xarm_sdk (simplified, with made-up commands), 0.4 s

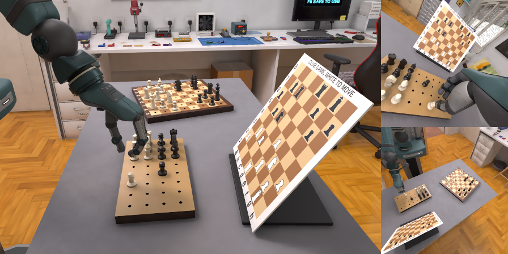R 541 -139 956, 0 1 -100, 95 -31 0, 13, tips 15 33 125, 24 61 126, 6 61 125. Camera 675 -660 1274, -1 89 -46, 100 1 0
arm.set_servo_cartesian([540.8, -138.5, 956.0, -179.9, -0.3, 71.8])
arm.set_gripper_position(115)
arm.move_thumb(15.0, 32.9, 124.8)
arm.move_index(23.7, 60.9, 125.6)
arm.move_middle(6.1, 60.8, 125.2)

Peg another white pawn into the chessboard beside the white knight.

arm.set_servo_cartesian([541.6, -152.4, 938.5, -179.8, 0.2, 71.0])
arm.set_gripper_position(114)
arm.move_thumb(14.9, 32.9, 124.8)
arm.move_index(23.7, 61.7, 125.6)
arm.move_middle(6.8, 60.3, 125.2)
